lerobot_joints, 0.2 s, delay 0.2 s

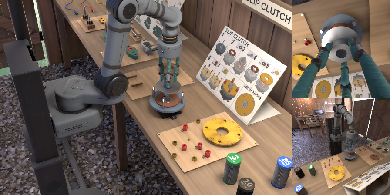R joints 30 -41 6 116 -18 67 -37, 475 -22 158, 1 1 -100, -50 87 0, 48. Torso joints 749. Base. Camera -142 -1132 1027, 33 72 -60, 91 -42 -1
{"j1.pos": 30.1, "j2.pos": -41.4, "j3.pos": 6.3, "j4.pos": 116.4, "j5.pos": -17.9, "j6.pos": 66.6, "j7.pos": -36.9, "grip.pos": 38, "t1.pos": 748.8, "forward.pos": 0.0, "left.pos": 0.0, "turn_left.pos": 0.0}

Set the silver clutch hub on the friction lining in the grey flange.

{"j1.pos": 30.2, "j2.pos": -41.8, "j3.pos": 8.7, "j4.pos": 120.2, "j5.pos": -15.4, "j6.pos": 58.9, "j7.pos": -34.2, "grip.pos": 30, "t1.pos": 749.1, "forward.pos": 0.0, "left.pos": 0.0, "turn_left.pos": 0.0}
